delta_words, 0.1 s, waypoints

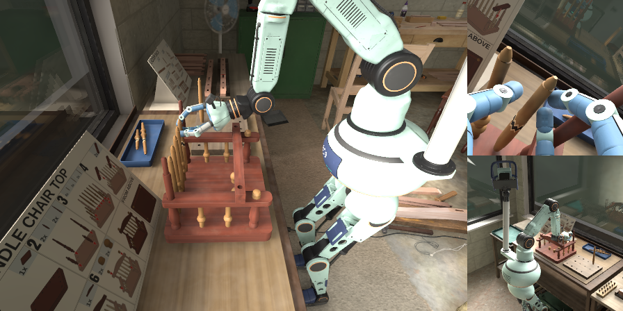R -150 421 691, -94 31 -16, -16 0 99, 22, tips 0 -34 146, 10 6 147, -11 6 147. Base. Camera 633, 1 61 79, 100 -1 0

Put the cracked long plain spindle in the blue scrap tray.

R right 1 tipaway 0 close 2t500502500i497499500m502499500 B500500500
